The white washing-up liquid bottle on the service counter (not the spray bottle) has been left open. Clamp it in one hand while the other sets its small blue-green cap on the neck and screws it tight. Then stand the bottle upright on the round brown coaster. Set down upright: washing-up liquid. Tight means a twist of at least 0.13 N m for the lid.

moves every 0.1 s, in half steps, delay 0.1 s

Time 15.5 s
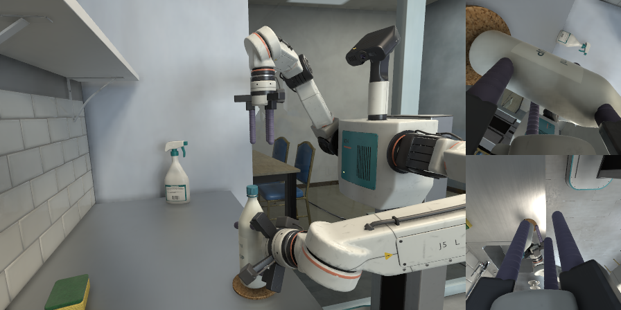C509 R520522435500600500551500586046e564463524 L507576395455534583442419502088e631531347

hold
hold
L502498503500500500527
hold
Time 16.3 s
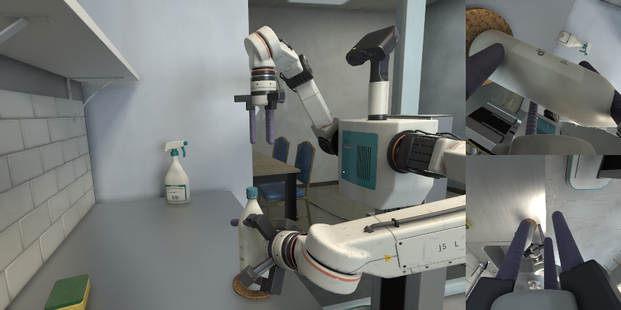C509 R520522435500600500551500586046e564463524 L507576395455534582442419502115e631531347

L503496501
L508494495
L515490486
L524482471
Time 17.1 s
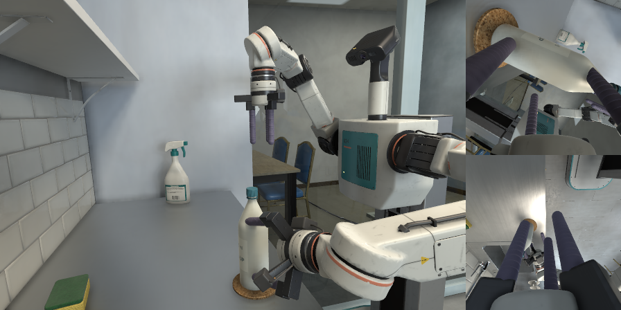C509 R520522435500600500551500586046e564463524 L515570382454534582442418502115e641532346

L537468442
L526476458
L516484476
L508492490
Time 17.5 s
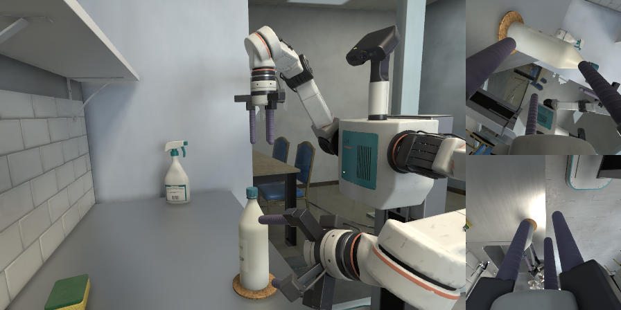C509 R520522435500600500551500586046e564463524 L521564370455534582442418502115e644533347

L503494498
hold
hold
hold
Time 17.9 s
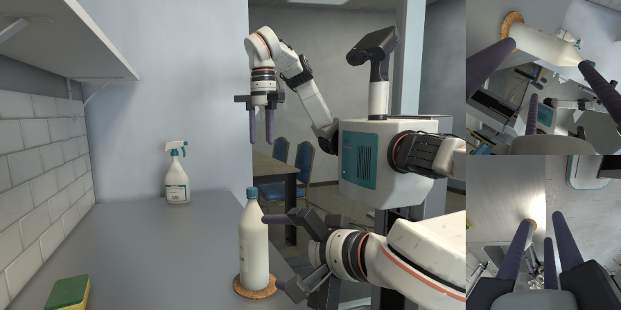C509 R520522435500600500551500586046e564463524 L522564369455534582442419502115e644532347

L502498503
hold
L503498505
hold
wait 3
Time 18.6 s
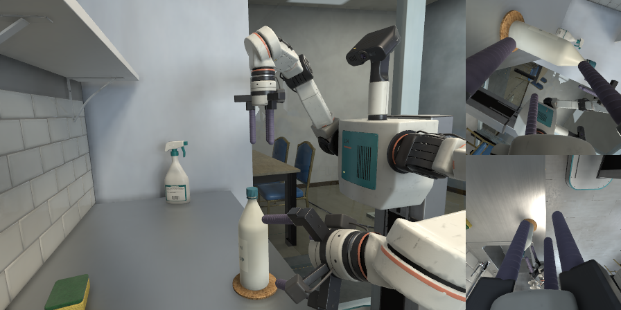C509 R520522435500600500551500586046e564463524 L522564369455534582442419502115e645533347

hold
hold
hold
hold
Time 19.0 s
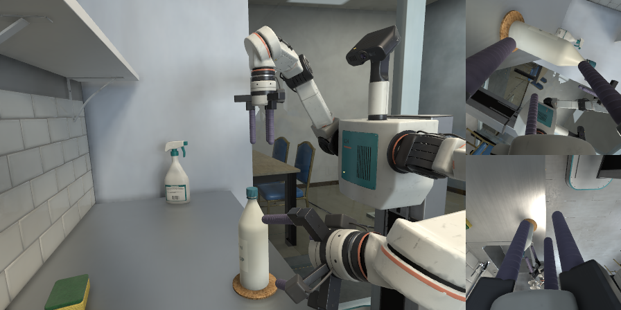C509 R520522435500600500551500586046e564463524 L522564369455534582442419502115e645533347

hold
hold
hold
hold
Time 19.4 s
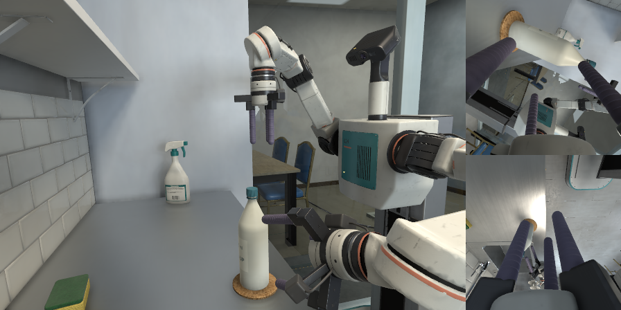C509 R520522435500600500551500586046e564463524 L522564369455534582442419502115e645533347

done
